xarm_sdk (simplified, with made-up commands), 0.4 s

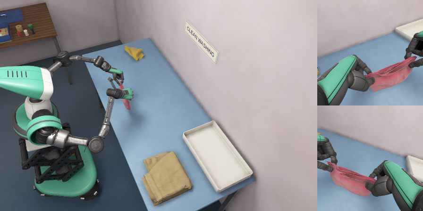R 602 -69 1044, 0 41 -91, 100 0 0, 0, tips 15 41 123, 17 55 125, 6 45 63, -10 43 56, -22 42 51. L 606 64 1043, 0 -41 -91, -100 0 0, 0, tips 15 -40 123, 17 -54 124, 7 -45 63, -10 -43 56, -22 -42 51. Base. Camera 301 -1176 2320, 29 57 -77, 90 -43 2
right.set_servo_cartesian([601.8, -69.2, 1043.5, 179.8, -23.9, 89.9])
right.set_gripper_position(0)
right.move_thumb(15.3, 40.6, 123.5)
right.move_index(16.6, 54.7, 125.0)
right.move_middle(6.2, 44.8, 62.7)
right.move_ring(-10.5, 42.7, 56.0)
right.move_little(-21.9, 41.5, 51.1)
left.set_servo_cartesian([605.8, 64.1, 1042.8, 180.0, -24.2, -89.8])
left.set_gripper_position(0)
left.move_thumb(14.8, -39.5, 123.5)
left.move_index(16.5, -53.8, 124.0)
left.move_middle(6.6, -44.9, 62.7)
left.move_ring(-10.4, -42.6, 55.7)
left.move_little(-22.0, -42.0, 50.9)
base.move(0.0, 0.0, 0.0)

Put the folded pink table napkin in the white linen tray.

right.set_servo_cartesian([602.1, -70.1, 1043.3, 179.8, -24.0, 89.9])
right.move_thumb(19.4, 72.4, 106.6)
right.move_index(22.6, 23.0, 106.9)
right.move_middle(6.2, 44.8, 62.9)
right.move_ring(-10.6, 42.3, 56.2)
right.move_little(-21.3, 40.8, 51.3)
left.set_servo_cartesian([606.1, 63.1, 1042.7, 179.9, -24.1, -89.8])
left.move_thumb(19.4, -71.4, 106.8)
left.move_index(22.5, -25.5, 108.2)
left.move_middle(6.6, -45.0, 62.7)
left.move_ring(-10.7, -42.5, 55.8)
left.move_little(-21.5, -41.9, 50.9)
base.move(46.5, -95.4, 0.1)
